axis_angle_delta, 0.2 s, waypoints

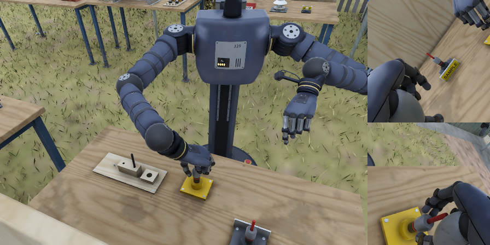R 581 -111 86, 0 0 -100, -42 91 0, 31, tips 15 24 124, 24 70 125, 6 70 125, -10 40 66, -21 39 60. L 511 168 184, 37 -1 -93, -77 56 -31, 28, tips 15 -17 125, 15 -76 125, 6 -43 74, -10 -40 66, -21 -39 59. Base. Camera 1086 -73 705, -77 -11 -64, -10 99 -4

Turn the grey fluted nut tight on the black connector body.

right position: 0.0 0.0 0.0; rotation: -0.28 -0.03 -0.96 0.3; gripper: 2.3; thumb: 0.0 0.6 0.0; index: 0.0 -0.6 0.0; middle: 0.0 -0.7 0.0; ring: 0.0 0.0 0.0; little: 0.0 0.0 0.0
left position: 0.0 0.1 0.0; thumb: 0.0 0.1 0.0; index: 0.0 0.0 0.0; middle: 0.0 -0.1 -0.1; ring: 0.0 0.0 0.0; little: 0.0 0.0 0.0
base: 0.0 0.0 0.0
